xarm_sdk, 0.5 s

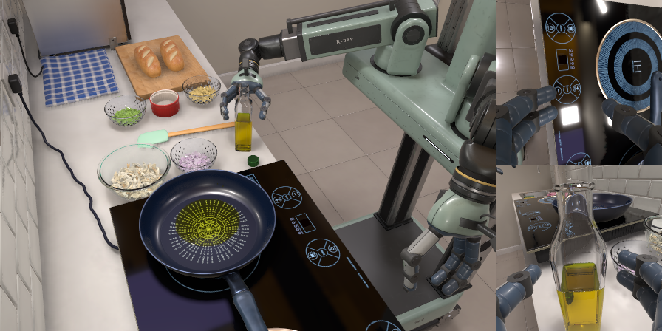R 538 -162 112, 44 87 -24, 89 -45 0, 80, tips 0 -49 146, 12 48 147, -12 48 147. L 507 489 235, 34 24 -91, 94 -14 32, 46, tips 0 32 145, 12 -32 147, -12 -31 147. Camera 896 707 791, -29 -67 -68, -92 38 1
right.set_servo_cartesian([537.7, -161.7, 111.5, 179.5, -76.2, 63.9])
right.set_gripper_position(539)
right.move_thumb(0.0, -49.3, 145.8)
right.move_index(11.5, 47.7, 146.8)
right.move_middle(-11.5, 47.8, 146.8)
left.set_servo_cartesian([507.4, 488.8, 235.0, 160.9, -15.9, 86.7])
left.set_gripper_position(313)
left.move_thumb(0.0, 32.5, 145.4)
left.move_index(11.5, -31.6, 146.8)
left.move_middle(-11.5, -30.6, 146.7)

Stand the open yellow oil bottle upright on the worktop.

right.set_servo_cartesian([534.5, -169.0, 115.0, 179.5, -76.0, 63.9])
right.set_gripper_position(544)
right.move_thumb(0.0, -49.6, 145.9)
right.move_index(11.5, 49.0, 146.7)
right.move_middle(-11.5, 48.5, 146.7)
left.set_servo_cartesian([507.4, 488.8, 234.9, 160.9, -15.9, 86.7])
left.set_gripper_position(314)
left.move_thumb(0.0, 33.3, 145.3)
left.move_index(11.5, -31.9, 146.7)
left.move_middle(-11.5, -31.2, 146.6)
